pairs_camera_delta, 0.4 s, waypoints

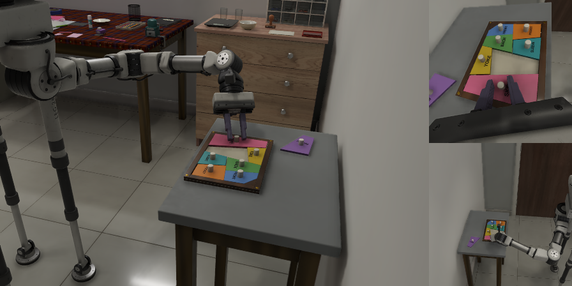R 61 -20 1033, 9 95 -30, -99 4 -15, 28. Base. Camera 1262, 3 -88 -48

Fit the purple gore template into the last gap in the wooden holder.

position x=+4 y=-16 z=-8 rotation rx=-0.1 ry=+0.0 rz=+0.0 | base forward=+0 left=+0 turn_left=+0.0
